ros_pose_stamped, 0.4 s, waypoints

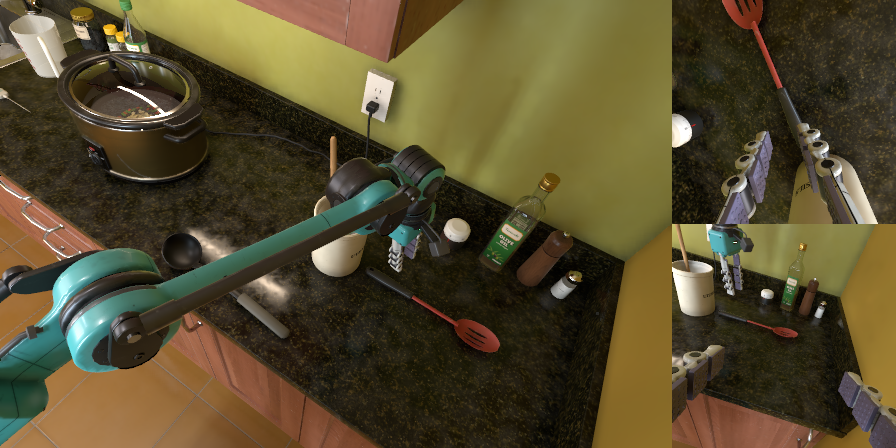R 401 -353 241, 92 10 -38, 12 -99 2, 116. L 770 -126 138, 16 -10 -98, -96 21 -17, 30. Camera 275 -199 793, 57 27 -77, 54 -84 10
right_pose: {position: {x: 0.4005, y: -0.3534, z: 0.2413}, orientation: {x: -0.828, y: -0.056, z: -0.557, w: 0.024}}
right_gripper: {position: 0.1160}
left_pose: {position: {x: 0.7695, y: -0.1263, z: 0.1384}, orientation: {x: -0.621, y: 0.778, z: -0.087, w: 0.032}}
left_gripper: {position: 0.0297}

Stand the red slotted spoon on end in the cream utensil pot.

right_pose: {position: {x: 0.4007, y: -0.3535, z: 0.2412}, orientation: {x: -0.828, y: -0.056, z: -0.557, w: 0.024}}
left_pose: {position: {x: 0.7749, y: -0.1751, z: 0.0650}, orientation: {x: -0.663, y: 0.710, z: -0.206, w: -0.120}}
